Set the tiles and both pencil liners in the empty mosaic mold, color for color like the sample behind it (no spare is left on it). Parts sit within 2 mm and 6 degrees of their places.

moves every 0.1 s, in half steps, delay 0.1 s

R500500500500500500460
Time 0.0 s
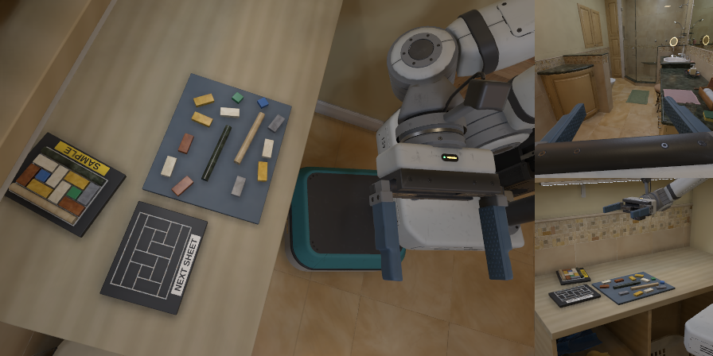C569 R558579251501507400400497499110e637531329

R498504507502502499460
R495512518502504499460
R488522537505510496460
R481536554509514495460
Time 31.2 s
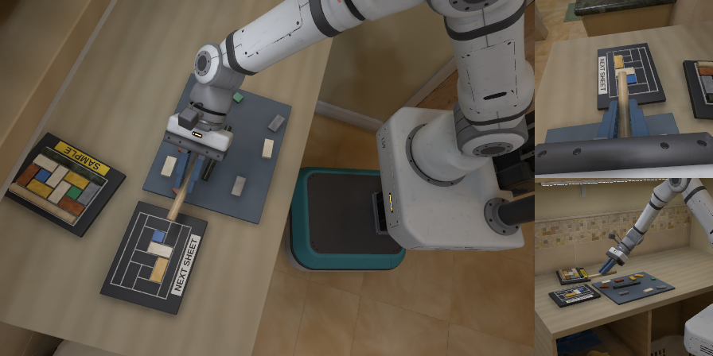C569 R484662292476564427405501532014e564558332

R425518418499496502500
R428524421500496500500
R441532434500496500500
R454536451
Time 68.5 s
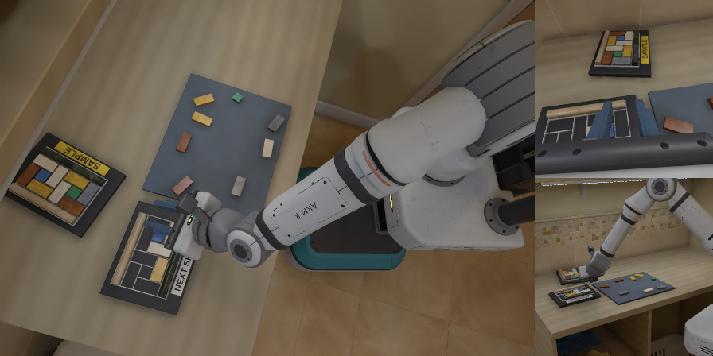C569 R473668284424559529536500593033e569561295

R511492551500550500500
R512494555500554500500
R514496554500556500500
R514498554500554500500
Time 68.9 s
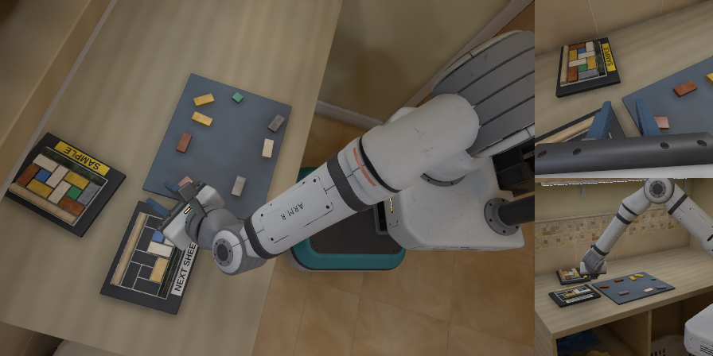C569 R475666295439559553566500575033e568563293

R514500554501554498500
R514502554499554498500
R516504554500554500500
R516504554502554499500
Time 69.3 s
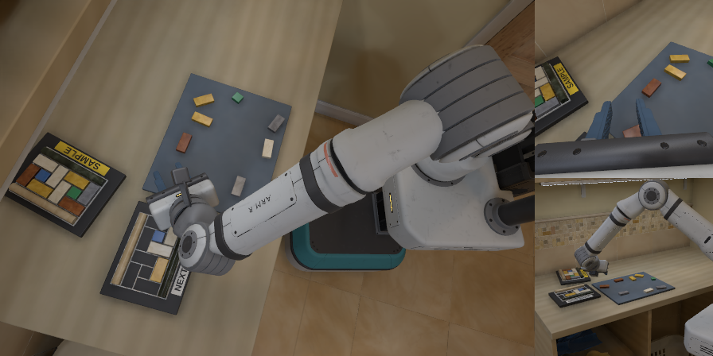C569 R478666306466560573590499543033e562569294

R514506552502554499500
R514508552500554500500
R514512552500552500500
R512514547500546500500
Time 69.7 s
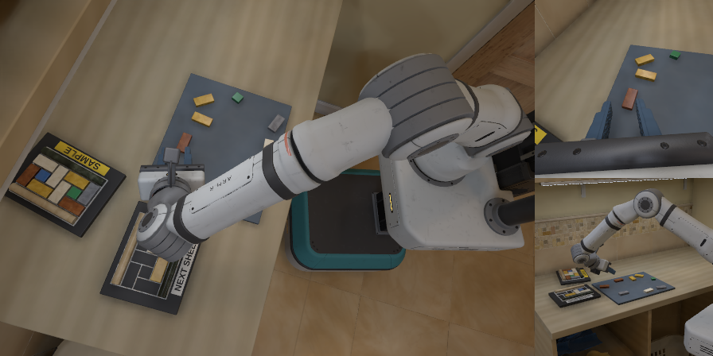C569 R481668318498559581600499503033e553578297

R508518535500538500500
R507518523500526500500
R505518515500516500500
R504510507
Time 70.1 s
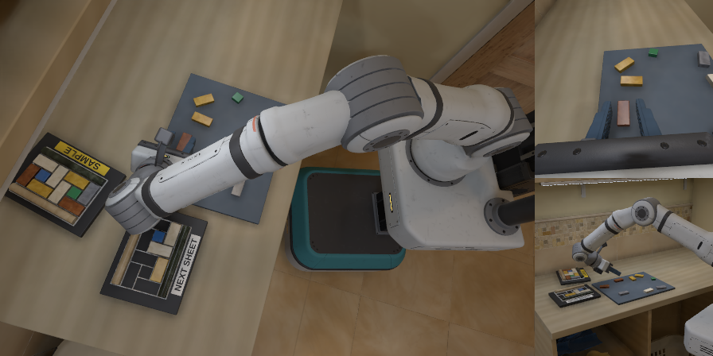C569 R483672326521559578597499474033e547586302

hold
R500500500
hold
hold
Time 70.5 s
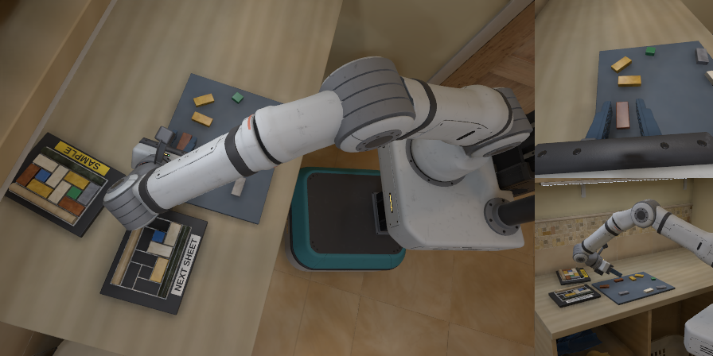C569 R484673327524559577596499471033e546588303

R500506506
R497512511501502502500
R497518509
R499520504
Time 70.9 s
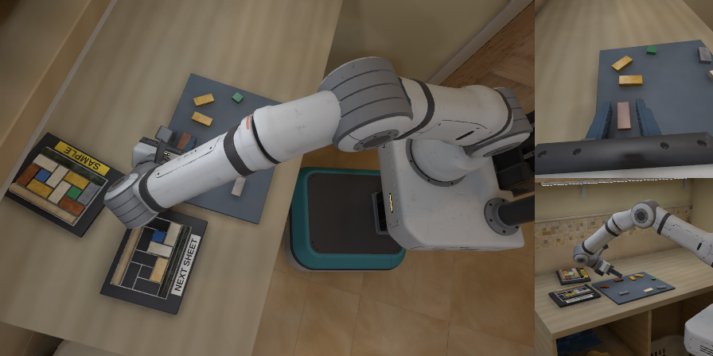C569 R484674328524559577596499471033e545589303

R502518501
R502512499
hold
R500500500
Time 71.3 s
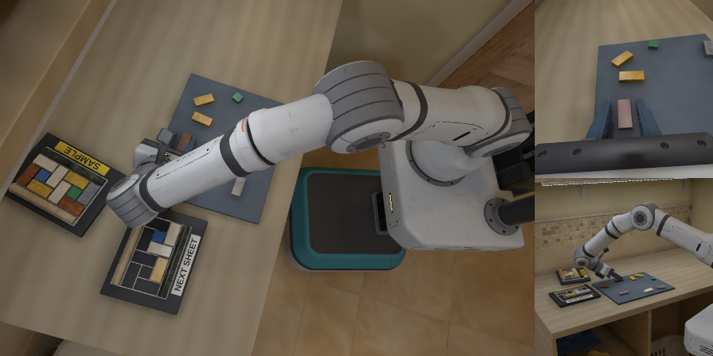C569 R483678328524559577596500471033e544591304

hold
hold
R500500500
R500502500500500500484
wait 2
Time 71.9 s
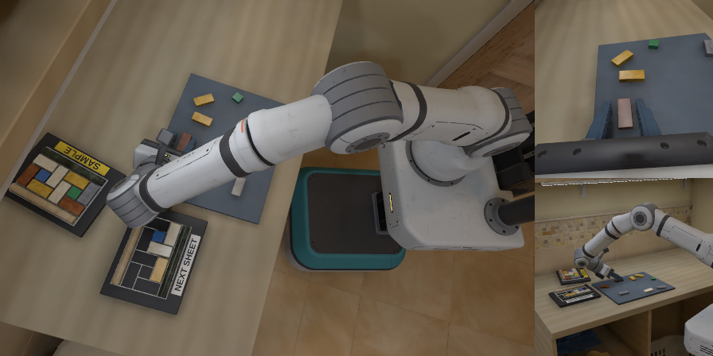C569 R483679328524559577596500471030e544591304

hold
hold
hold
R501486498500496500496
R500472492500492500500
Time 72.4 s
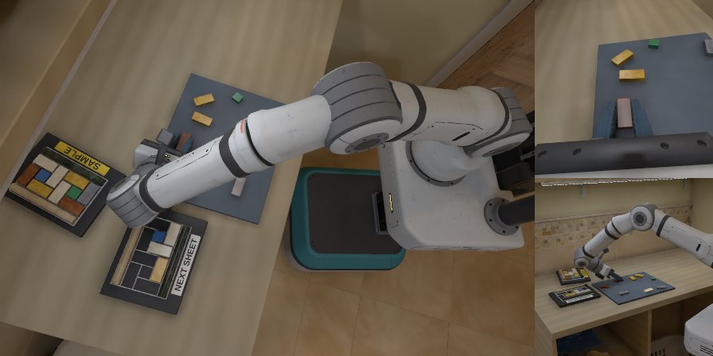C569 R483679328524559577596499471020e544591304

R496460480500482500500
R491458469502470499500
R489460457502458499500
R489466449500448500500
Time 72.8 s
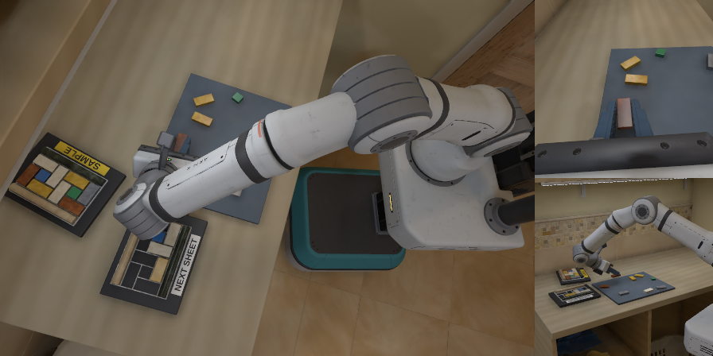C569 R482670323510559580599499488020e548584301

R488474445498444501500
R487482443500444500500
R485488444500446500500
R485490444500446500500
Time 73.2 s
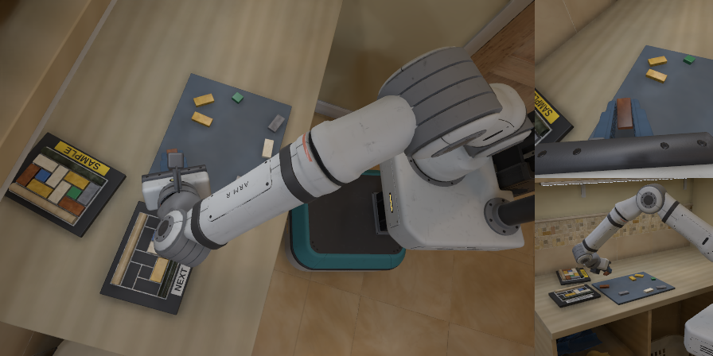C569 R479665311477559577596499529020e558573296

R487492443500444500500
R487496443500444500500
R487500443500446500500
R487504443498446501500
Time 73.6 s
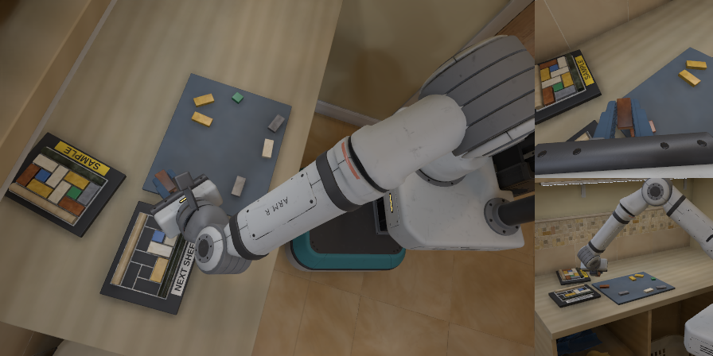C569 R476664299447559561575499566020e566565294

R487506441498444501500
R487510443500446500500
R489514451500452500500
R490518461500460500500
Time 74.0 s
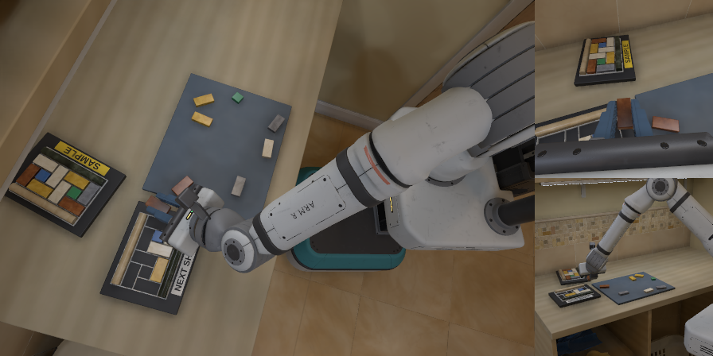C569 R473666287427559535543499590020e570561294

R494520475500474500500
R497520484500484500500
R498512492
hold
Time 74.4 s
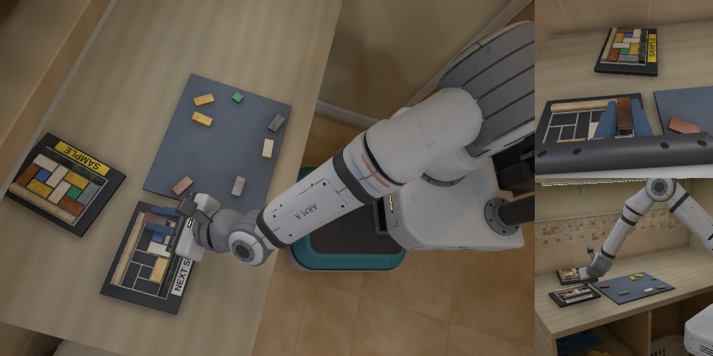C569 R472670281422559522526499596020e569561295

R500500500
hold
R500502500
R502512499498500501500
R502522499
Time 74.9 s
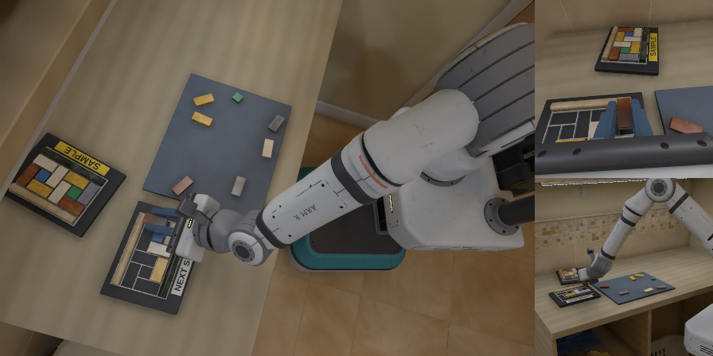C569 R472671281422559521526500596020e569562295

R502524499
R500518500
R502512499
R500508500
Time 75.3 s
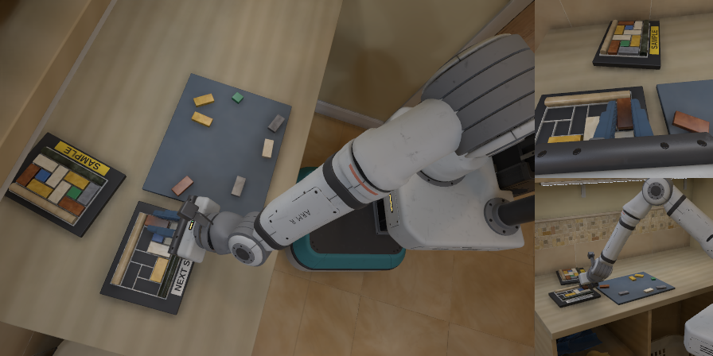C569 R472676281422559521526500596020e566564294

hold
hold
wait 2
R502500499498500501510
R502500499498500501507
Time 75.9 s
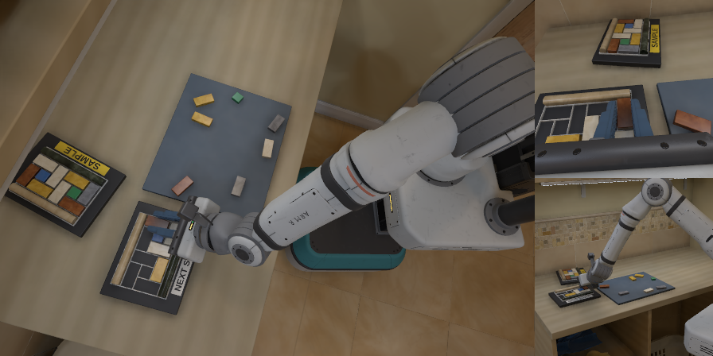C569 R472676281422559521526501596020e566565293

R500498500
hold
R500498500
R500492500
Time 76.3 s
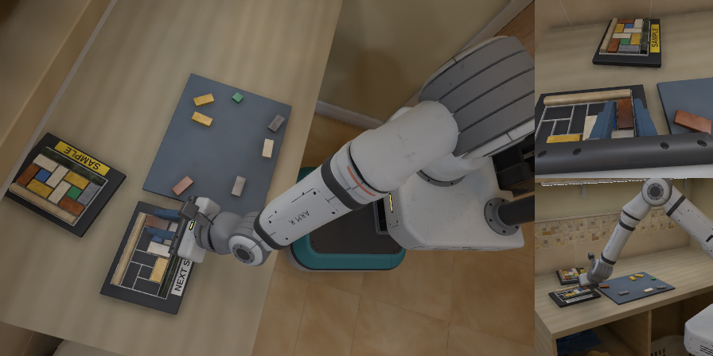C569 R472676281422559521526501596027e566565293

R501482502
R502474506500502500500
R505472515500506500530
R512466538502512499500
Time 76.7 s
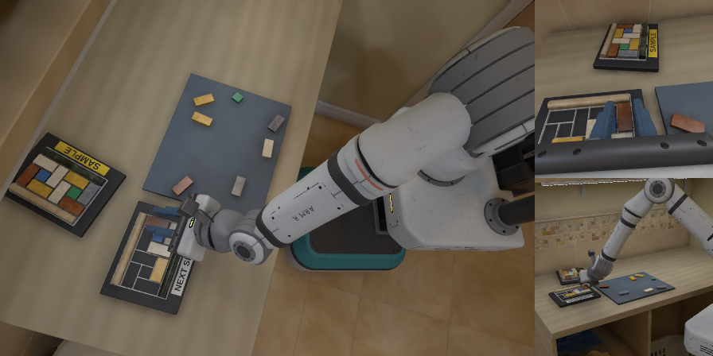C569 R473672282422559521527501596027e568563294

R518462566501522498500
R525466597499534498500
R529474617500540500500
R532484626500544500500
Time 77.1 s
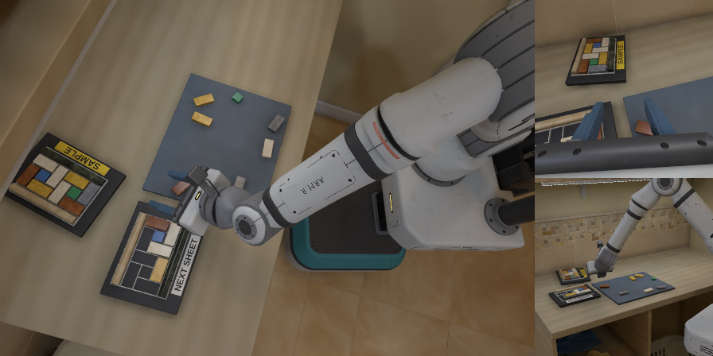C569 R477665298428560536545501589057e572557300

R535490629500546500500
R535498629502546499500
R534504628502544499500
R534514628501544498500
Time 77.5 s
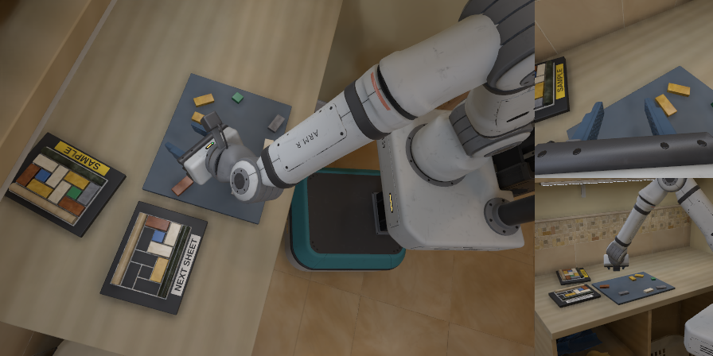C569 R484663326444560558572500569057e572554308

R533520622501544498500
R527528603500538500500
R522534579500528500500
R513532550502518499500
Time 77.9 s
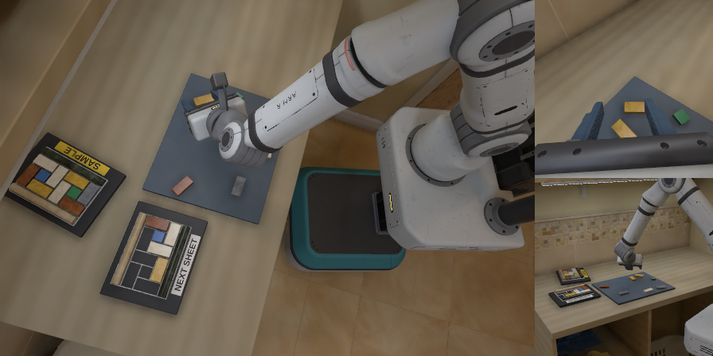C569 R491668350464560571589500546057e567557316

R505528524
R502516506500502500500
hold
hold
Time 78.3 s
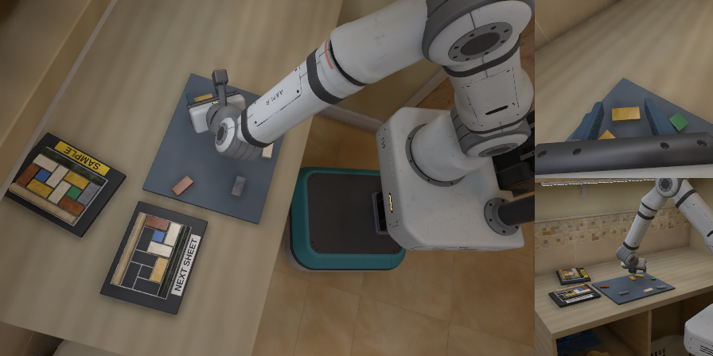C569 R492673355468560574592499540057e562560319

hold
R499506504501502502500
R499512511
R498518509
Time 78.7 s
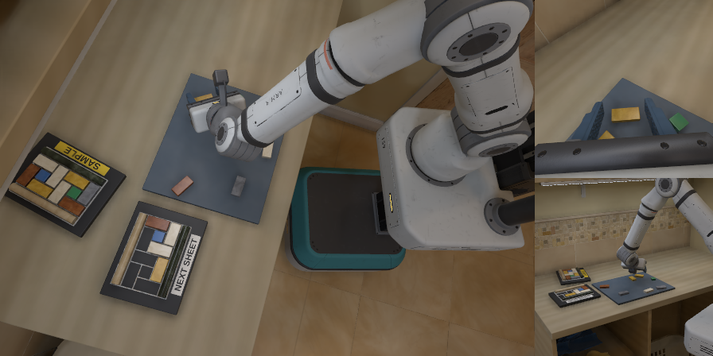C569 R492674356468559574592500540057e562561319

R499520504
R500516500
R500510500
hold
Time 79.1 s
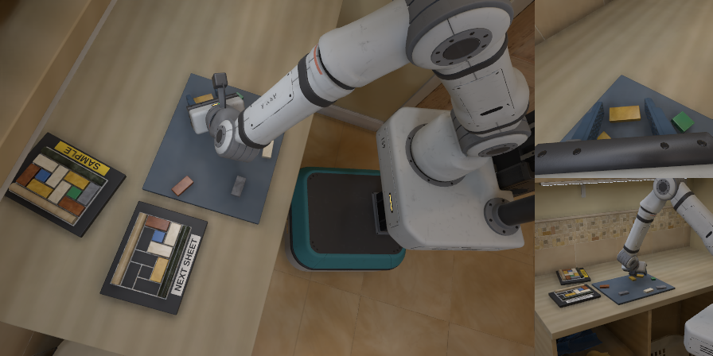C569 R492678357468559574592500539057e560563319

R500502500500500500484
hold
hold
hold
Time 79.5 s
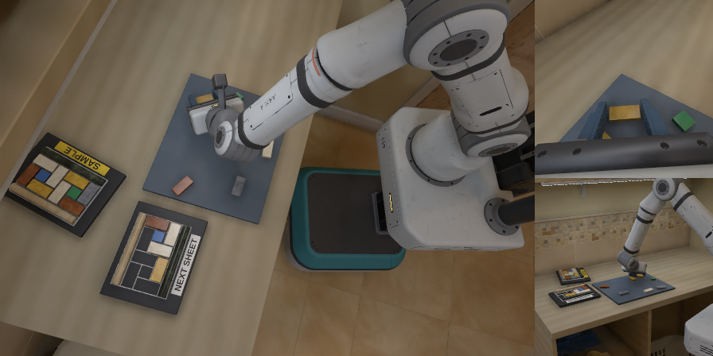C569 R492678357468559574592500539044e559564319

R500496500
R499486498
R498472492500498500496
R493458471500490500500
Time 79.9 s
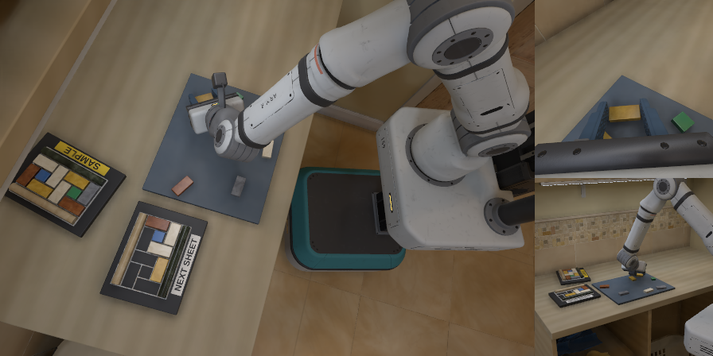C569 R491676356468559574592500540044e560563319

R486448448500484500500
R477450417500474500500
R468456395500468500500
R465466383500464500500
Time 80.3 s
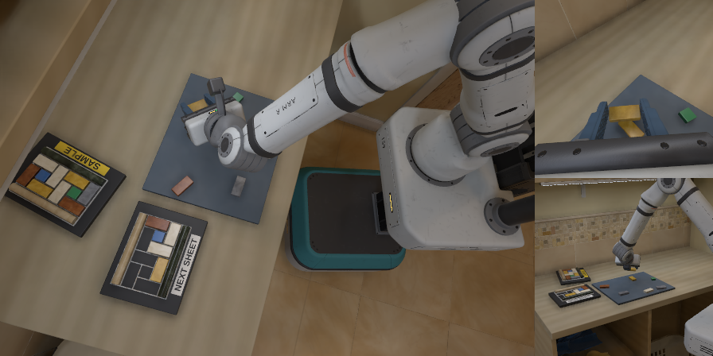C569 R487666342457559568585500553044e567557315

R463476377500462500500
R463486377500460500500
R463492376500460500500
R463500376500460500500
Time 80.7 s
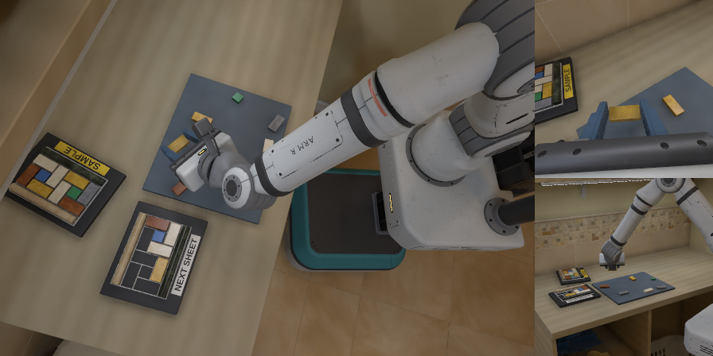C569 R479661316440559554566499575044e571555306

R464506373500460500500
R464514375500462500500
R466522379498462501500
R469532399498468501500
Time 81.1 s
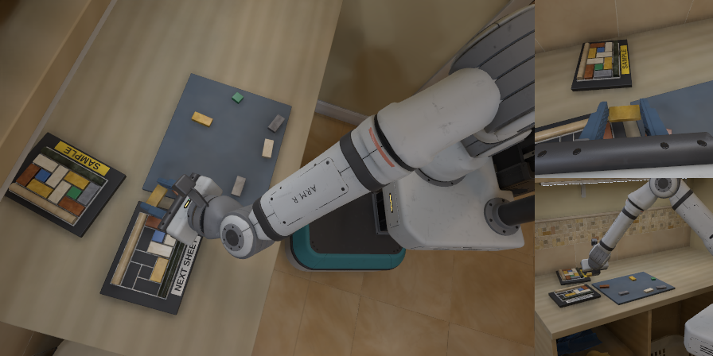C569 R472663288427559534542499591044e571558297

R477536423500476500500
R486534454500484500500
R494528479498492501500
R498518494
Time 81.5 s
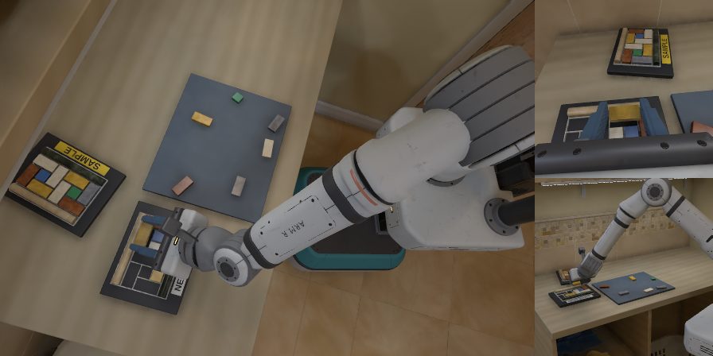C569 R467671274423560522527499596044e567565291

R499506498
hold
hold
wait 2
R500508500
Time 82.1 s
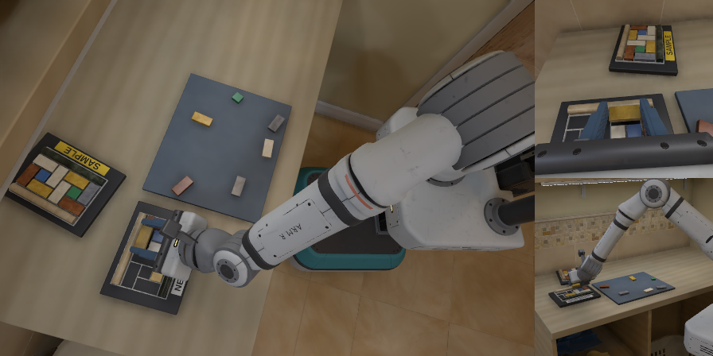C569 R467672273423559522527500596044e566566290

R500516500500498500500
R500518500
R500512500
R500508500
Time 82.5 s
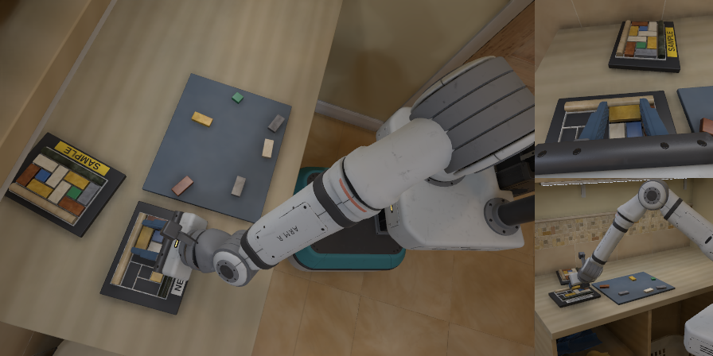C569 R467675273422560521526500597044e565568290

R500506500
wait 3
R500500500500500500510
R500500500500500500507
hold
hold
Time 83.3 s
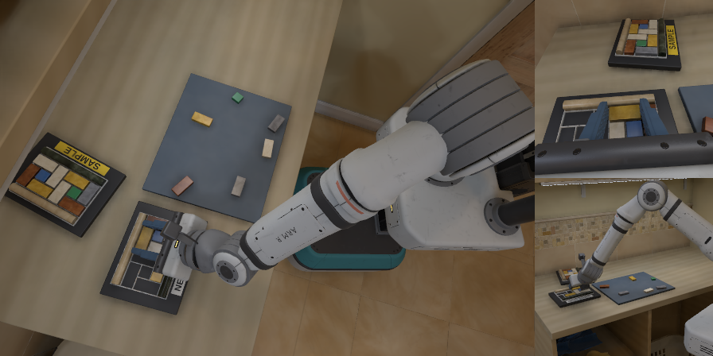C569 R467676273422559521526500597044e564569290

hold
hold
R500494500
R500486500
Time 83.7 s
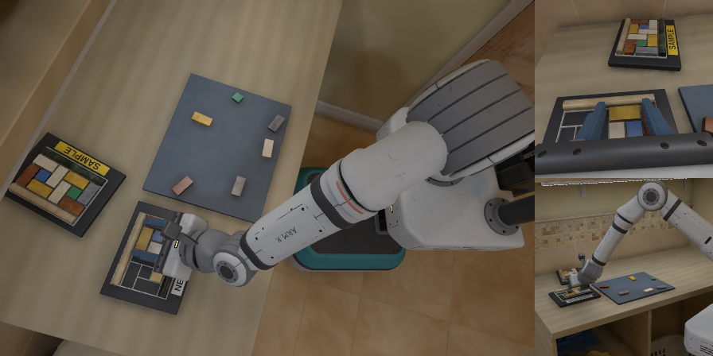C569 R467676273422559521526500597051e564569290

R503478503
R505474509500502500500
R511470524500504500482
R523468543500506500500
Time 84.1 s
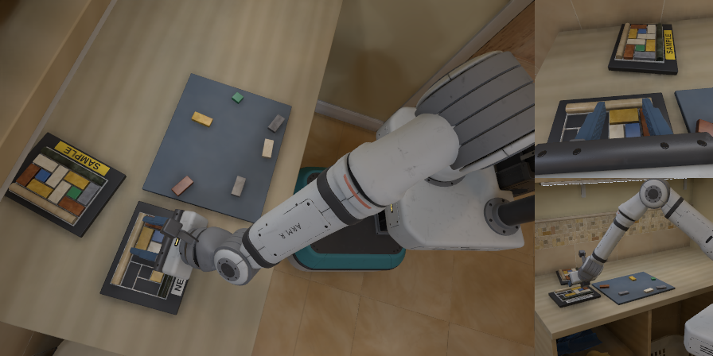C569 R467672274422559521526500596051e566566291

R535468569500508500500
R546472591499510498500
R553478601499512498500
R555484605499514498500
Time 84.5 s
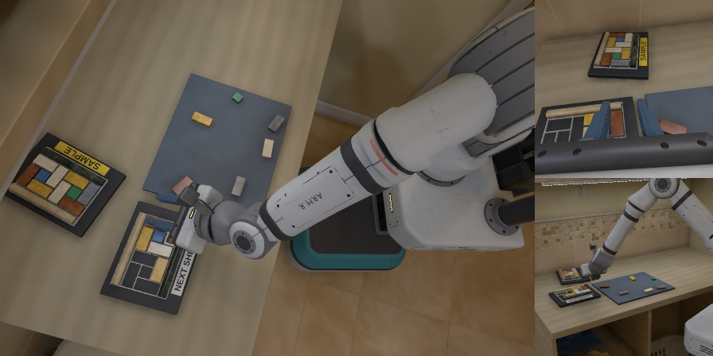C569 R475666288424560525532500595033e572557298

R555490607499514498500
R555494607500514500500
R555498607500514500500
R555500607499514498500
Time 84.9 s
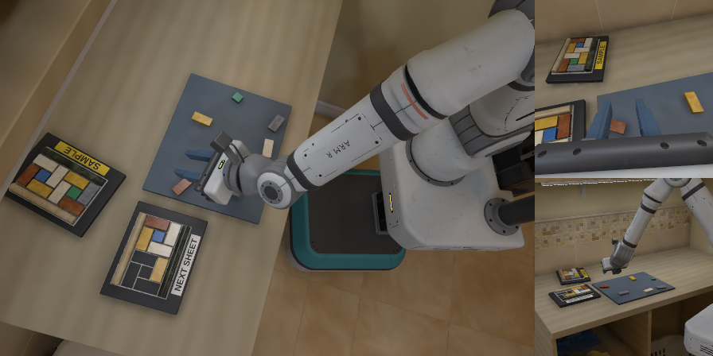C569 R487663311427561532541500591033e578549309

R555504607499514498500
R557508606499514498500
R556512604499514498500
R555518605501514498500
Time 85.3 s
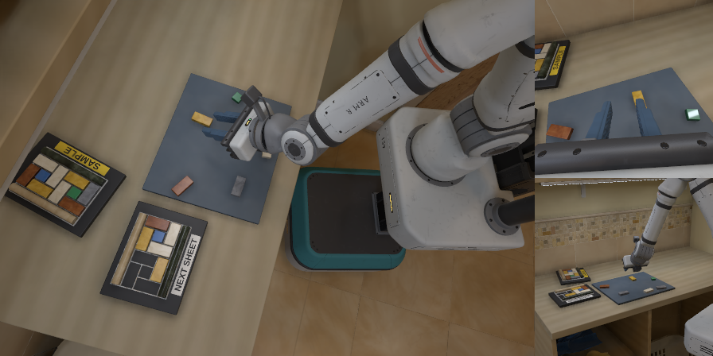C569 R499664334431562539550501587033e582545319

R550524596502512499500
R540530578500510500500
R529530554500508500500
R516528531
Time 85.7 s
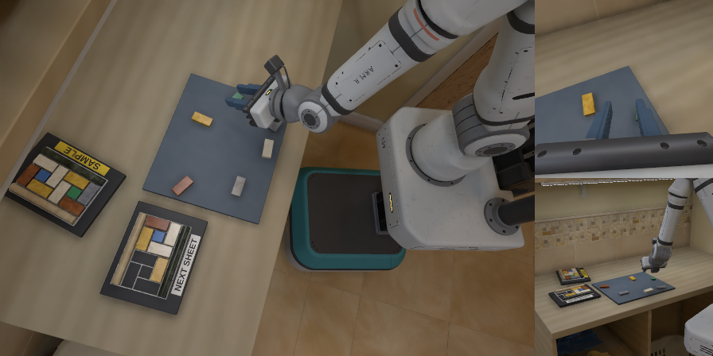C569 R510669355435562545557500582033e581545328

R506520513
hold
hold
R500500500
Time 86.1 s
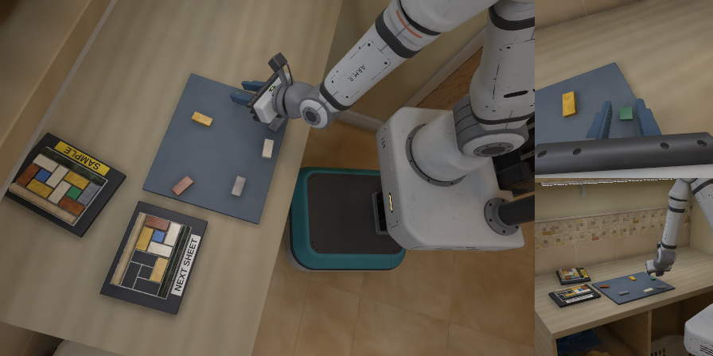C569 R512673359436562546559500581033e577548331

R500500500
R499504502499502498500
R495510506
R494518508500504500500
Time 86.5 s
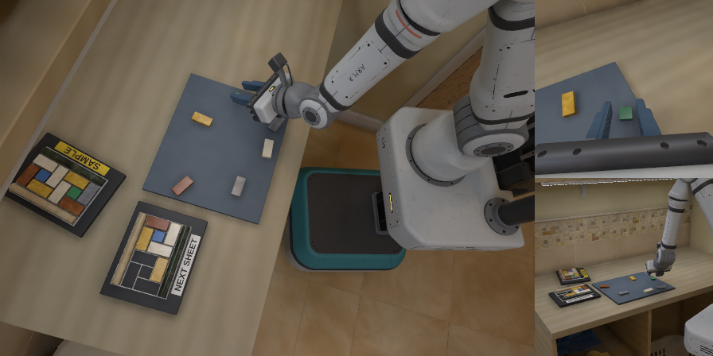C569 R512674359437562546559500581033e577548331

R495522506
R498520501
R500514500
R500508500500500500484
